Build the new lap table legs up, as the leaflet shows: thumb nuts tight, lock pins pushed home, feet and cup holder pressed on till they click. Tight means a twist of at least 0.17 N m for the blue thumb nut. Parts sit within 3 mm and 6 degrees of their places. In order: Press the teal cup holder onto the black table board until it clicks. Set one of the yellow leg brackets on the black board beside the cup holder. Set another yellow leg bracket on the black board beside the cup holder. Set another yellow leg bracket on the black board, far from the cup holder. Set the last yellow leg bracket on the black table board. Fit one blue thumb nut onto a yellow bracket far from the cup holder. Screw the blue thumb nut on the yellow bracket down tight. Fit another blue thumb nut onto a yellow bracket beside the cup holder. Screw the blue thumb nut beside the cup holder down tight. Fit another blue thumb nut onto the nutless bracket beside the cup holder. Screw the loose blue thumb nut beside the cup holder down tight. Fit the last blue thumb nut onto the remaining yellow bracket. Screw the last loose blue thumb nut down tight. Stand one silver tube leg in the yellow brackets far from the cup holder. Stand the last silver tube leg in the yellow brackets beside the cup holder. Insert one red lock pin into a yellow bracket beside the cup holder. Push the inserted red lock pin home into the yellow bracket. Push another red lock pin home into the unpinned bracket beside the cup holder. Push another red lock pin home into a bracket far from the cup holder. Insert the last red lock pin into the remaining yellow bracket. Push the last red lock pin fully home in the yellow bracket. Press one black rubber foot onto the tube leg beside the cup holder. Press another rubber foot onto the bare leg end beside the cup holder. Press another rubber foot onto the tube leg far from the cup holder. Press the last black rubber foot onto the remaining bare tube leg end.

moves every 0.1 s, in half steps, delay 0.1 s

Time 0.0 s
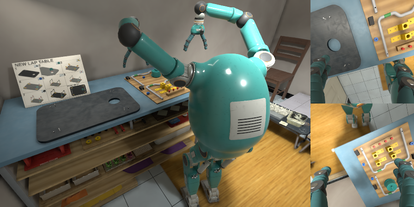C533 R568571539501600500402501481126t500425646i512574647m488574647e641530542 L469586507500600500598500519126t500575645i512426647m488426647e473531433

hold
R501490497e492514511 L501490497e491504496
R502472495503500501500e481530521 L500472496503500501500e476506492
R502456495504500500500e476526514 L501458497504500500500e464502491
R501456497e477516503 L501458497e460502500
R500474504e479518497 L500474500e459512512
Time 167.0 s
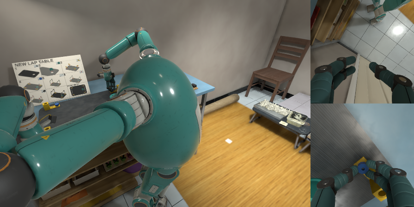C533 R417643528506600505532493595013t500485645i512515646m488513647e477551547 L407610344500600501588501452027t500523645i512479647m488479647e447549281

R498500501508602503500t500511496m500493497
R500500500504564503500
R500500500501524502500t500509496i500493497m500494497
Rt500508497i500494498m500495498
hold
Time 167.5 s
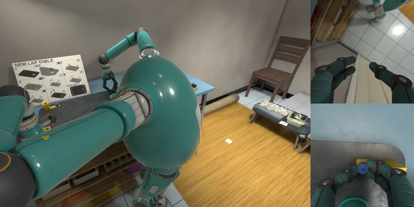C533 R416643528506600505580492559013t500484645i512516646m488514646e476551547 L407610344499600501588501452027t500523645i512479647m488479647e448549280

Rt500506498i500495499m500496499
Rt500502499i500498499m500498499
R501498502502498499500t500499500i500501500m500501500
R501496502500494500500t500498500i500502500m500502500
R502494499499482498500t500497500i500503500m500504500
R502494499496448497500t500496500i500504500m500504500
R502492499494412496500i500502500e503494501
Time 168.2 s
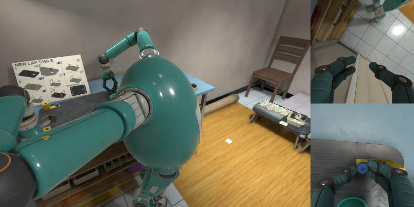C533 R417642528507600506572491568019t500481645i512519646m488516647e477551547 L407610344500600501588501452027t500523645i512479647m488479647e448549280

R503492501494394496500i500502500m500504500e506494499
R501492502494392496500e506496499
R501496502493392495500t500499500e504500500
R500498500493392495500
R500500500493392495500m500501500
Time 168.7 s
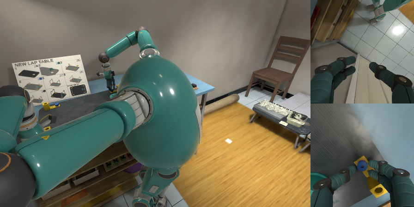C533 R417641528506600505483496598026t500478645i512521646m488521647e478550548 L407610344500600501588501452027t500523645i512479647m488479647e447549281

R499498503494392496500
R500500504494392496500
R499500503491390496500
R499500503493392495500e499498498
R498500501494392496500
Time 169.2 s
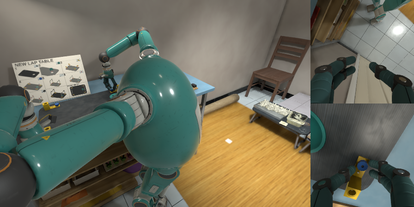C533 R417641529506600503407504536027t500478645i512521647m488521647e479551548 L407610344500600501588501452027t500523645i512479647m488479647e448549280

R497500499494392496500
R498502501493392495500
R498500501493392495500e494498501
R497500499493392495500
R497500499494392496500
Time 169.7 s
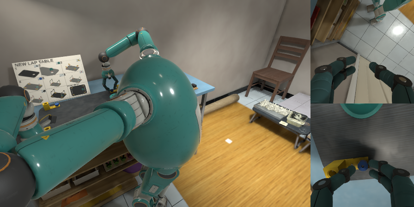C533 R416641529507600503421507440027t500478645i512521647m488521647e478551548 L407610344500600501588501452027t500523645i512479647m488479647e448549280

R500502500493392495500
R500500500493392495500
R499500498494392496500e493496499
R499500498494392496500
R498500496493392495500
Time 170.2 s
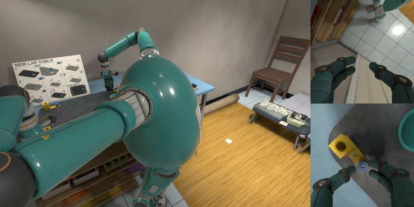C533 R416641529508600504511503401027t500478645i512521647m488521647e477551547 L407610344500600501588501452027t500523645i512479647m488479647e448549280

R499504498493392495500
R500510500493392495500
R501510497492392497500
R501510497494400496500e498500501
R500506500496438497500e495496498
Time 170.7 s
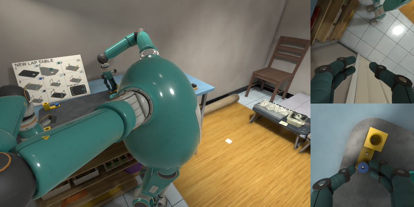C533 R416643528508600505590495457027t500478645i512521646m488521647e476552548 L407610344500600501588501452027t500523645i512479647m488479647e448549280

hold
hold
R500500500500500500500
hold
Rt500504500i500496500m500495500
R500500500500504500500t500505500i500495500
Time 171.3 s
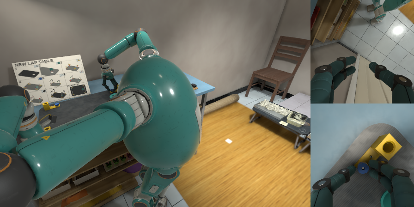C533 R416643528508600505596494474026t500478645i512521646m488521647e475552547 L407610344500600501588501452027t500523645i512479647m488479647e448549280

R501500502500506500500m500495500
R501500502500508500500t500504500i500495500m500495500
R500500500501518502500t500502499i500498499m500498499
R500502500504552503500t500506497i500495498m500496498
R501502502506588504500t500507497m500496498
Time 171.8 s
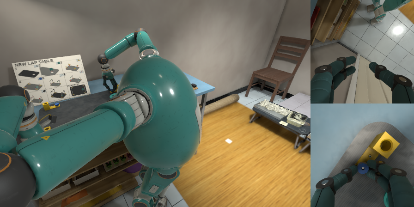C533 R416643528508600505592495461017t500482645i512517647m488515647e476552547 L407610344500600501588501452027t500523645i512479647m488479647e448549280

R499500503506604504500i500495499
R499500503506608504500t500507498i500494498m500496499
R501500502507608505500t500509497i500493498m500494498e499492498
R501500502507606505500t500510496i500491497m500493498
R501500502506606504500
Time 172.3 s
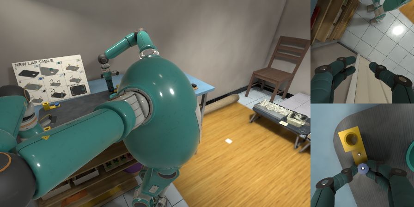C533 R416643529507600503520502402015t500483645i512516646m488514646e476552548 L407610344499600501588501452027t500523645i512479647m488479647e448549280

R501500502506608504500t500509497i500492498m500495499
R503498501508608503500
R503500501508610503500
R503500501507608505500t500512495i500492497m500494498
R503500501507608505500t500511495m500495498e504494503
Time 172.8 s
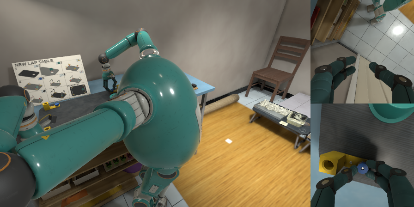C533 R416643529507600503420507440015t500483645i512516646m488513646e477552548 L407610344500600501588501452027t500523645i512479647m488479647e448549280

R502500499506608504500t500513495m500494498
R502500499508608503500t500514494i500490497m500493497
R502500499509608504500m500492497
R501500497507608505500
R499500498506608504500e496494502
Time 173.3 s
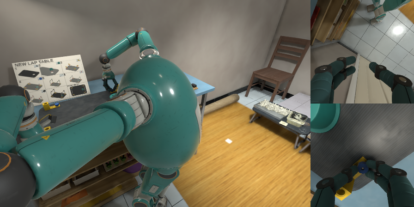C533 R417643529505600504407504537014t500484645i512516646m488513646e478551548 L407610344499600501588501452027t500523645i512479647m488479647e448549280

R499500498506606504500
R499500498506608504500
R499500498507608505500
R499500498509608504500
R497500499508608503500e491496500
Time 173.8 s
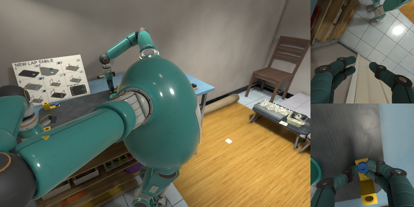C533 R417643528505600505483496598014t500484645i512516646m488513646e478551548 L408610344500600501588501452027t500523645i512479647m488479647e448549280

R497500499506608504500
R497500499507608505500
R498500501507608505500
R498500501506600504500
R498500501505562502500i500488496
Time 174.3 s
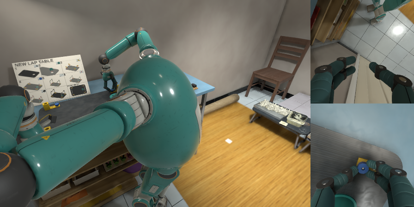C533 R417643528506600505573492567014t500484645i512516646m488514646e476551547 L407610344500600501588501452027t500523645i512479647m488479647e448549280

R499500503502522499500
R501500502t500512495i500489496m500493497e495494498
R501500502500500500500t500513495i500488496m500492497
hold
Rt500510496i500491497m500494498
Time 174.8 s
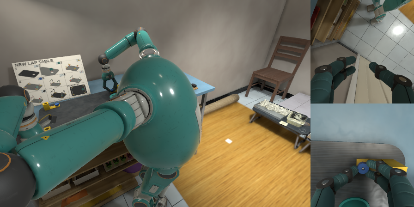C533 R416643528507600505580491560014t500484645i512516647m488514646e476550547 L407610344500600501588501452027t500523645i512479647m488479647e448549280

Rt500503499i500497499m500498499
R501498502t500499500i500501500m500501500
R501496502500494500500t500498500i500502500m500502500
R500496500499482498500t500497500i500504500m500504500
R500494500496446497500t500497500i500504500m500504500
R502492499494408496500
R503490501493390495500m500504500
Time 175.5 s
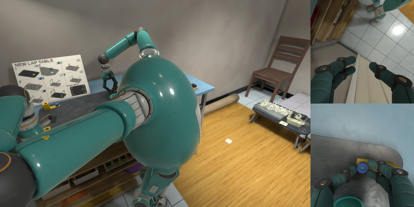C533 R417642528506600506559492580022t500480645i512520647m488518646e477550547 L407610344500600501588501452027t500523645i512479647m488479647e448549280

R503492501493388495500t500499500
R501496502491388496500t500499500e505498502
R500500500491388496500
R498500501494388496500t500499500m500501500
R501502502494388496500
